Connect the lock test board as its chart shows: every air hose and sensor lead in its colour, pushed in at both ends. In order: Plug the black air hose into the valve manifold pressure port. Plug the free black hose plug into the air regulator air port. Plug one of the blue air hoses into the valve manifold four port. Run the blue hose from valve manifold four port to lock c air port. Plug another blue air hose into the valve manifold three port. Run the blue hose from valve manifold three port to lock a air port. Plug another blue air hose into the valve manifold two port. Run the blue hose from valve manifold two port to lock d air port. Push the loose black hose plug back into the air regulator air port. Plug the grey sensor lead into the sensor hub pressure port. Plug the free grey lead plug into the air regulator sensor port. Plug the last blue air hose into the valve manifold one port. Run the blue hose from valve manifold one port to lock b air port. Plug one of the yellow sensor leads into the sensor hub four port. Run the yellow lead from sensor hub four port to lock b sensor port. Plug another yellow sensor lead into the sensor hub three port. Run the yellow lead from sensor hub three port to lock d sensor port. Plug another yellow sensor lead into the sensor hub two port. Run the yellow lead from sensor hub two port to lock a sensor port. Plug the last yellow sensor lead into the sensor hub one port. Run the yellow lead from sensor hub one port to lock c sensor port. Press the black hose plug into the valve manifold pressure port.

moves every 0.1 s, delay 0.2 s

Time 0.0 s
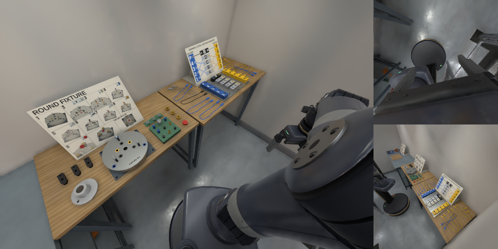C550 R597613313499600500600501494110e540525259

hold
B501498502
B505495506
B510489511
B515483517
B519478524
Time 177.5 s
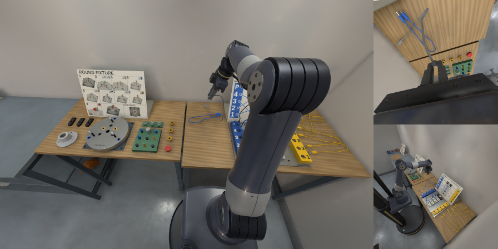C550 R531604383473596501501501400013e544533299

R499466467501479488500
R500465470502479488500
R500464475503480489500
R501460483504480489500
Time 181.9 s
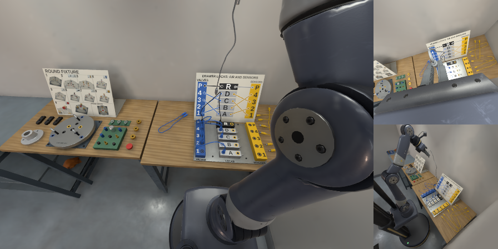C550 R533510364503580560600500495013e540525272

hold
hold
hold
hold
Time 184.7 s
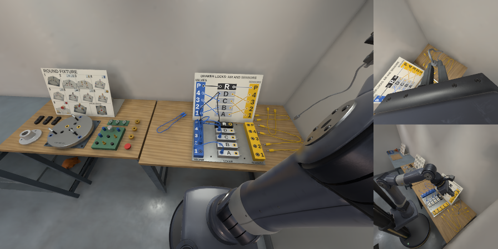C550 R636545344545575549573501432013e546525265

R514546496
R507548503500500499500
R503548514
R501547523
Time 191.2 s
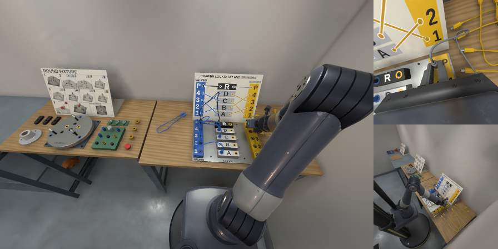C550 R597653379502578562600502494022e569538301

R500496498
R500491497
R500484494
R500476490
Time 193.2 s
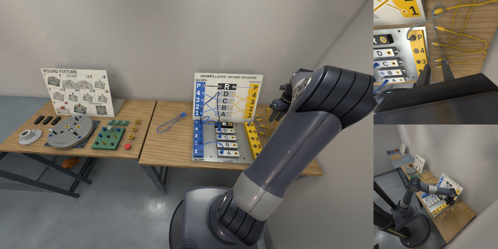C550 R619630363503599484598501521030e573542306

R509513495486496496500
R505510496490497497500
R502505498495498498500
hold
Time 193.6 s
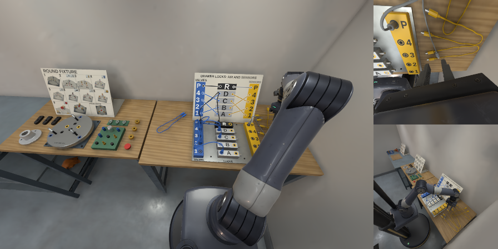C550 R623635361509593465596501527030e576550315

R500500499
hold
hold
hold
R500503498498500500500
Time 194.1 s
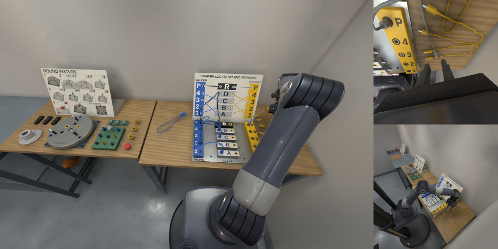C550 R623636361511592463596500529030e576550315

R501507496494500499500
R501513493489500497500
R501518489486499495500
R502521488484499495500
R502520489485500495500
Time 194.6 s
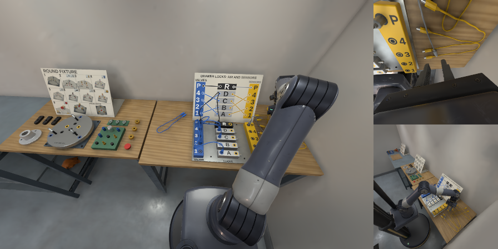C550 R623640359514587452596500529030e577555321

R501515492489500497500
R500509495494500498500
R500504498497500499500
hold
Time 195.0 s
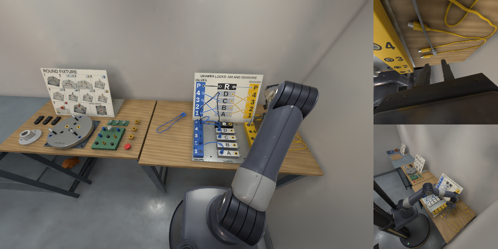C550 R624648355519575437596500529030e578563327

hold
hold
hold
hold
R501503496499499500495
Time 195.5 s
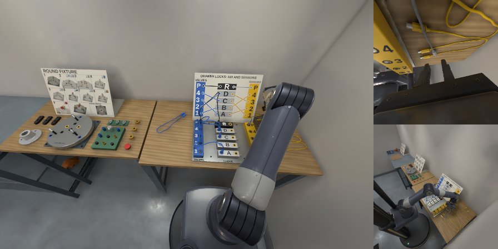C550 R624649355520574435596500529030e579564327

R501508492498499499500
R503514487496500499500
R504518484495500498500
R504520485495500498500
R503517488496500499500
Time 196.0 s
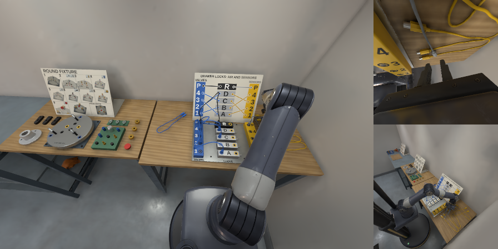C550 R625653351521571432595501530025e580566328

R501515491
R501512494
R501509496
R500506497
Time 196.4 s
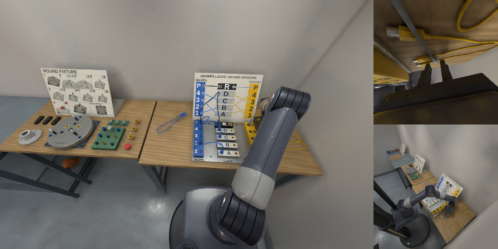C550 R626661347522567429595501530025e582570330

hold
hold
hold
hold
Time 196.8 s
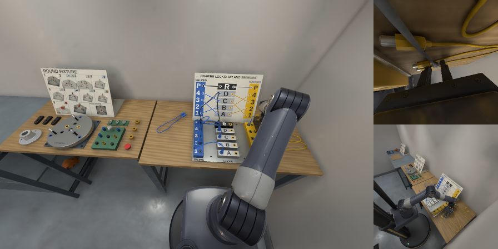C550 R627663346522567429595500530025e582570330

hold
R500499499500500500475
hold
hold
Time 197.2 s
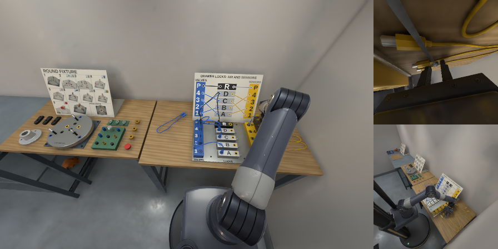C550 R627663346522567429595501530025e582570330

hold
hold
hold
hold
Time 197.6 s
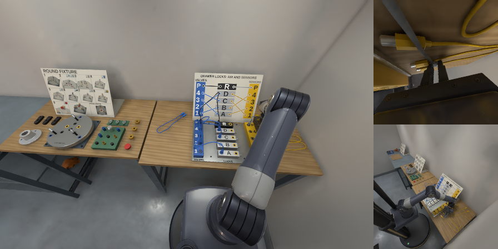C550 R627663346522567429595501530013e582570330

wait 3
R500496500
R500491500
R499481499
R498473499501501500500
R497466500503501500500
R496461501505501501500
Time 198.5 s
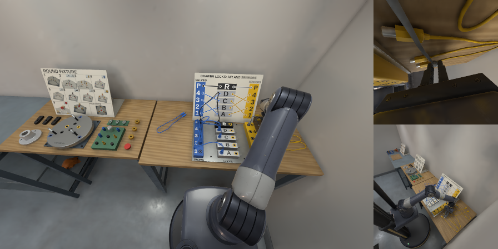C550 R626656346522568429596500529013e581566328

R495457502506501502500
R494455503506502502500
R492453504507502502500
R490453505509502503500
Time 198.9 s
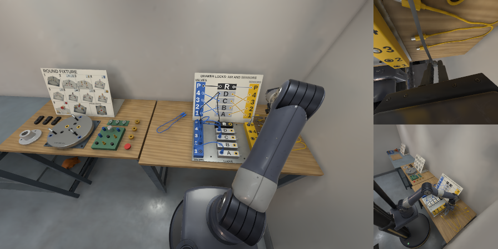C550 R625640347519573434596500528013e577555320

R487452507511502503500
R484453509512503503500
R479458512514503503500
R474463515517503504500
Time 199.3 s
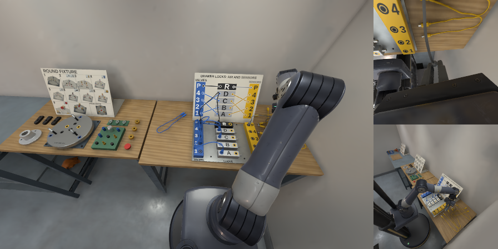C550 R620619351514582445597500525013e571545311

R470471518519504504500
R467479520520504504500
R463488522521504505500
R461494523522504505500
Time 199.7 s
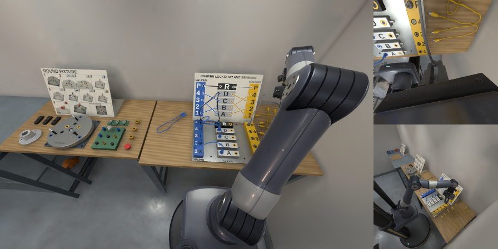C550 R608605358507594468598499520013e564536301

R462500524523505504500
R462504524523505503500
R465509521521504502500
R468512519521503502500
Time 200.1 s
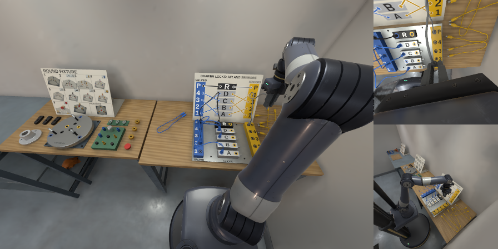C550 R591603368500600500599500514013e556530291

R473514517520503502500
R476515515519503502500
R479516513517503501500
R483517510516503501500
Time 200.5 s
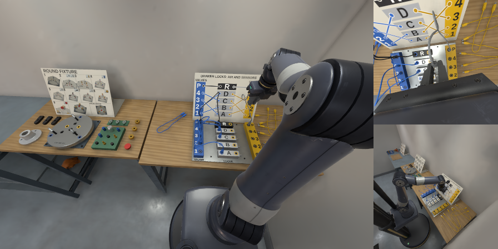C550 R578608376498596529600500508013e551527282

R487523507514502501500
R492532504510502500500
R496541502506501500500
R498546500
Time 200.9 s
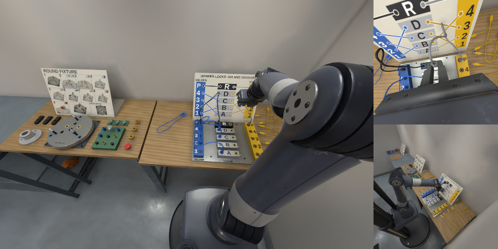C550 R571617381498587550600500504013e549527281

R499545499
R500539499
R500531499
R500525499
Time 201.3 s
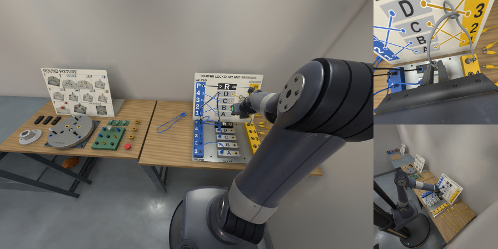C550 R570638381498585553600500503013e553530291

R499517499
R499510499
R500505499
hold
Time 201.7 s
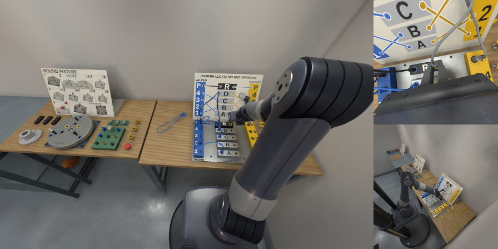C550 R570646381498585553600500503013e554533297

hold
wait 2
R500501499501500500500
R499504499
R499507499501500501500
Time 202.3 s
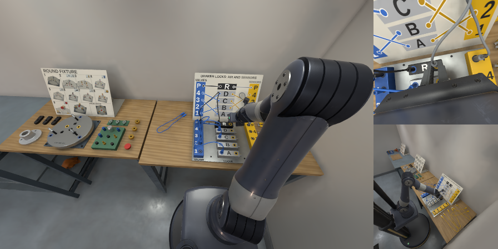C550 R570647381498585553600500503013e555533297

R499509499
R500509499
R500507499
R500506499
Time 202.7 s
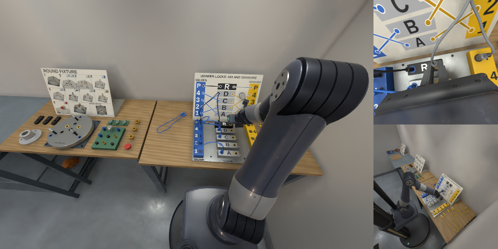C550 R569651381497584554600501503013e556534300

R500505499
hold
hold
hold
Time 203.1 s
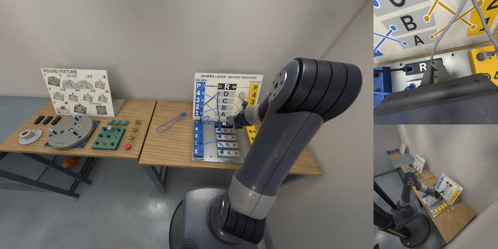C550 R569652381498584554600501503013e556535301

R500504499
R500506499
R500508499
R500509499
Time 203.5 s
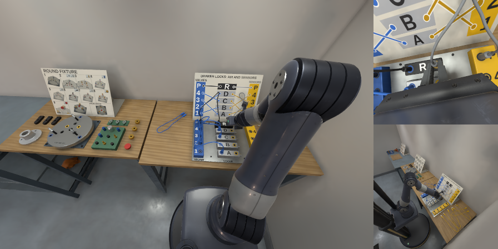C550 R569653381498584555600501503013e556535302

hold
hold
R500502499
R500499499
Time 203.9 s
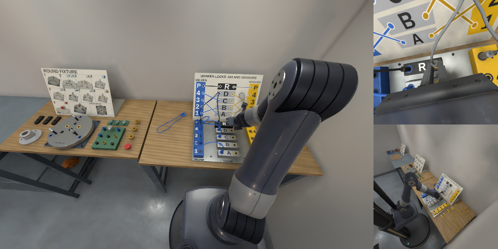C550 R569654381497584555600501503013e556535302

R500498499
hold
hold
hold
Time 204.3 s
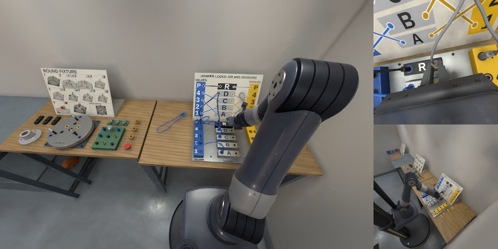C550 R569654381498584554600501503013e556535302

R500499499500500500510
R500499499500500500506
hold
hold
R500499500
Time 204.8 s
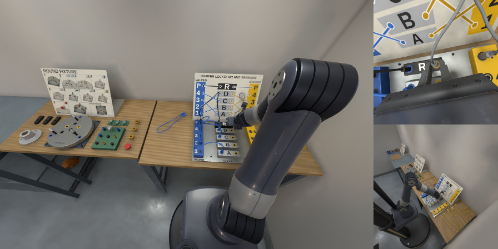C550 R569654381498584554600501503019e556535302

R500497500
R500494500
hold
hold
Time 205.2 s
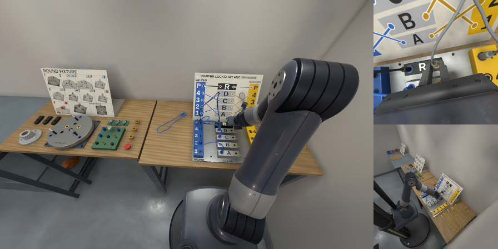C550 R569653381498584554600501503019e556535301

R500500499
R500500499500500500481
hold
hold
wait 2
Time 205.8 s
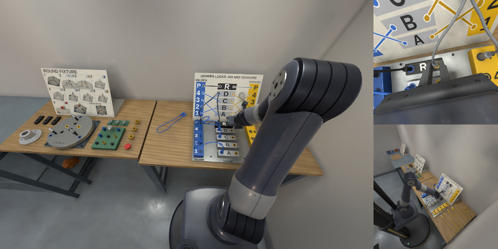C550 R569652381498584554600501503019e556535301

hold
hold
hold
R500502499
R500505499
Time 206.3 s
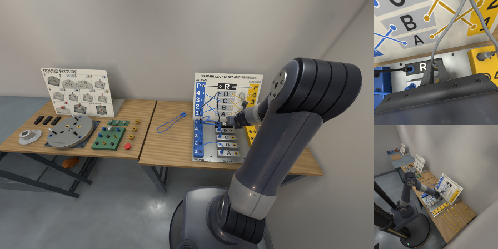C550 R569652381498584554600501503013e556535301

R500507499
R500509499
hold
hold
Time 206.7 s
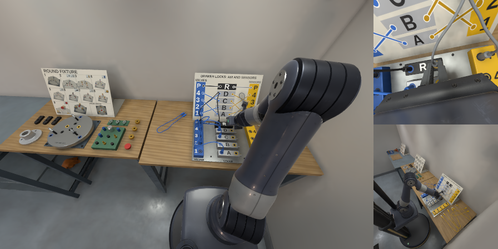C550 R569653381498583555600501503013e556535302

R500505499
R500502499
R500501499
hold
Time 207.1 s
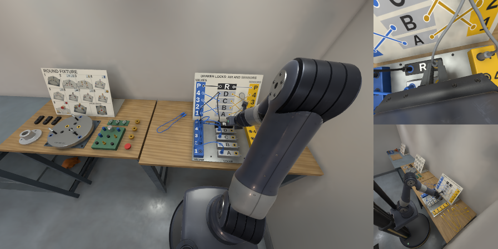C550 R569652381498584554600501503013e556535301

hold
R500501499500500500510
R500501499500500500507
hold
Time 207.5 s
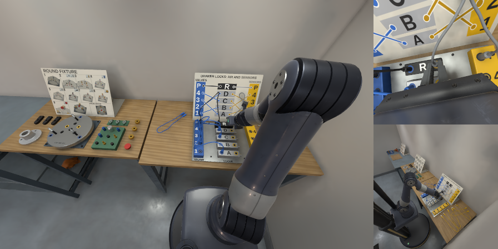C550 R569653381498584554600501503019e556535301

hold
R500499499
R500494498
R500487496
R500476492
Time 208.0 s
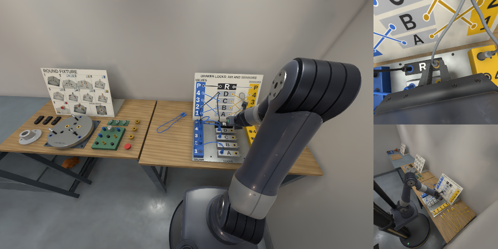C550 R569652380498584554600501503020e556534300

R501467489500499500500
R501463486499498500500
R501461485498496500500
R500459485497494500500
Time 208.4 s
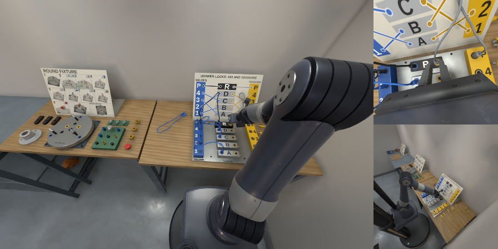C550 R569641377497584554600501504020e552529288

R499458484496493500510
R494457484495490500500
R488456484494487499500
R480457484493483498500
